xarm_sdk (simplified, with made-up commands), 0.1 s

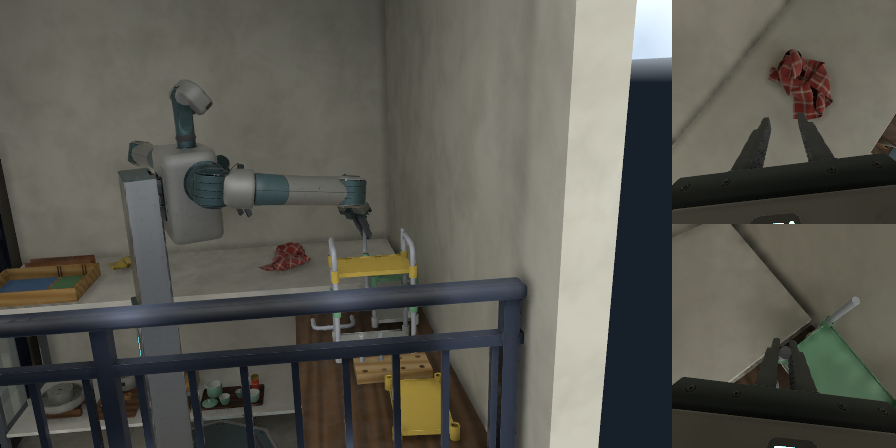R 734 76 286, 46 21 -86, 42 -91 0, 15. L 370 547 324, 40 17 -90, 41 -91 0, 46. Base. Camera -284 -1939 972, 39 88 -27, 91 -41 -5
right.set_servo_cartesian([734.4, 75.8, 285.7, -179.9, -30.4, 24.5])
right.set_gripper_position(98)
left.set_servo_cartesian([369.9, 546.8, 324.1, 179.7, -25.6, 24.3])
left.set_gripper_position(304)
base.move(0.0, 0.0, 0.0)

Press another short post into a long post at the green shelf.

right.set_servo_cartesian([734.3, 75.0, 285.7, -180.0, -30.3, 24.6])
right.set_gripper_position(0)
left.set_servo_cartesian([370.0, 546.8, 324.0, 179.7, -25.7, 24.3])
